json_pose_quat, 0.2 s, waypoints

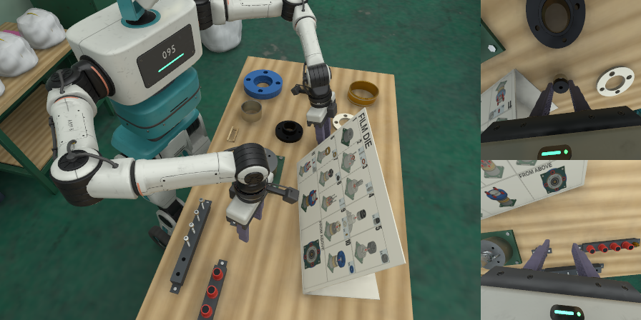R 549 -199 127, 0 0 -100, 10 -100 0, 58. L 559 242 36, 27 2 -96, -9 100 0, 39. Base. Camera 733 -473 824, -37 49 -79, 82 58 -3
{"right": {"position": [0.549, -0.199, 0.127], "rotation": [0.000, 0.999, 0.049, 0.000], "gripper": 0.058}, "left": {"position": [0.559, 0.242, 0.036], "rotation": [0.138, -0.044, 0.989, 0.006], "gripper": 0.039}, "base": [0.000, 0.000, 0.000]}

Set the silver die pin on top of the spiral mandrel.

{"right": {"position": [0.546, -0.194, 0.126], "rotation": [0.001, 0.999, 0.032, -0.017], "gripper": 0.061}, "left": {"position": [0.559, 0.242, 0.048], "gripper": 0.036}}
